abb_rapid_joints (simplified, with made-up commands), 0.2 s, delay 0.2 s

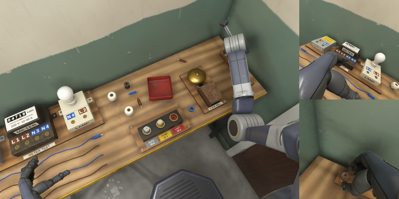R joints 10 32 15 70 -36 -70 75, 571 -463 61, 34 0 -94, 0 -100 0, 18, tips 15 23 124, 15 70 125, 6 44 74, -10 40 66, -21 39 59. L joints -57 -8 117 110 61 -78 12, 401 401 171, 56 -60 -58, -73 -69 0, 96, tips 15 12 123, 21 -106 124, 4 -106 125, -13 -107 122, -28 -104 102. Torso joints 679. Base. Camera 169 142 854, 39 -17 -90, -45 -89 -2
T_ROB_R: MoveAbsJ [9.6,31.8,15.2,70.3,-35.7,-70.1,74.9], v10, fine, tool0;
T_ROB_R: g_MoveTo 18.5;
T_ROB_R: Set_thumb [14.9,23.4,124.1];
T_ROB_R: Set_index [15.2,70.2,125.5];
T_ROB_R: Set_middle [6.1,43.6,74.2];
T_ROB_R: Set_ring [-9.6,40.2,65.7];
T_ROB_R: Set_little [-21.3,38.8,59.3];
T_ROB_L: MoveAbsJ [-57.4,-8.3,117.4,109.8,60.7,-77.8,12.0], v10, fine, tool0;
T_ROB_L: g_MoveTo 96.0;
T_ROB_L: Set_thumb [15.0,12.0,123.1];
T_ROB_L: Set_index [21.1,-105.7,124.2];
T_ROB_L: Set_middle [4.0,-106.2,125.3];
T_ROB_L: Set_ring [-12.6,-106.9,121.5];
T_ROB_L: Set_little [-28.1,-104.4,102.2];
Set_torso [679.3];
Set_base [0.0,0.0,0.0];

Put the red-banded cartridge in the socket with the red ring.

T_ROB_R: MoveAbsJ [9.8,32.0,15.2,67.6,-36.3,-67.8,76.5], v60, fine, tool0;
T_ROB_R: g_MoveTo 0.0;
T_ROB_R: Set_thumb [15.9,39.3,122.4];
T_ROB_R: Set_index [17.1,53.8,123.0];
T_ROB_R: Set_middle [6.2,43.7,72.3];
T_ROB_R: Set_ring [-9.6,40.2,63.7];
T_ROB_R: Set_little [-21.3,39.8,58.3];
